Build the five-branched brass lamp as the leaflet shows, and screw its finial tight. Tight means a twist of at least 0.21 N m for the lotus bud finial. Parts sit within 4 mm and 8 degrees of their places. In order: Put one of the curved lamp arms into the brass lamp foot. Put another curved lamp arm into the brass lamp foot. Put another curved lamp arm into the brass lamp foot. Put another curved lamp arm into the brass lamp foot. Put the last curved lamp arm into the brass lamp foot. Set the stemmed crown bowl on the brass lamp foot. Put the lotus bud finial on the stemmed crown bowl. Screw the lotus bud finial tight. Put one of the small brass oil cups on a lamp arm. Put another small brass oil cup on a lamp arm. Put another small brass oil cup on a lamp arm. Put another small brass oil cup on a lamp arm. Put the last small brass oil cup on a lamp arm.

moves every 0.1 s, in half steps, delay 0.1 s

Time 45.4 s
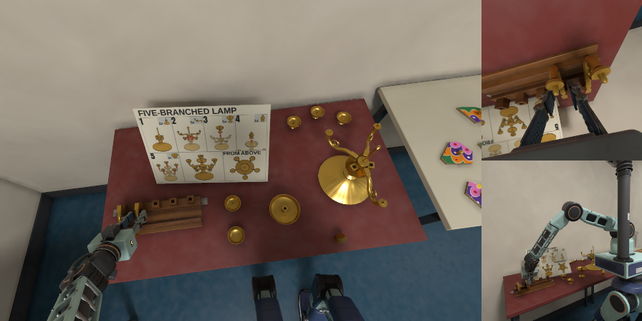C565 R403688288492575565401499488032e458571210

hold
hold
hold
hold
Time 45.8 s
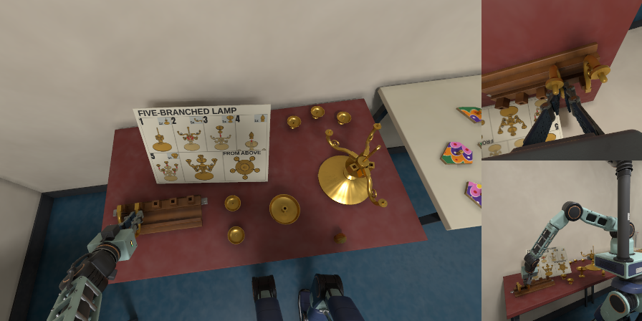C565 R403688288492575565401499488011e458571210

hold
hold
R500486500
R500472500e508476507
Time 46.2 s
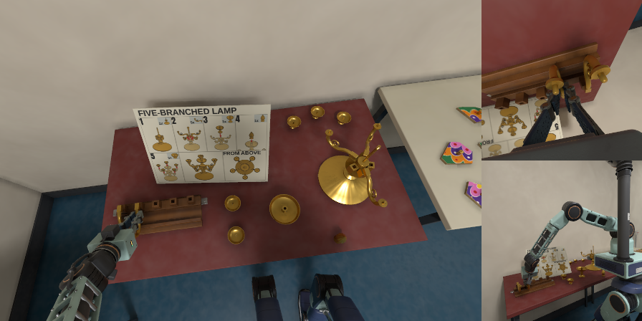C565 R403688288492575565401499488011e458571210

R500460500e512468510
R502456501
R509442505
R521424513498496499500
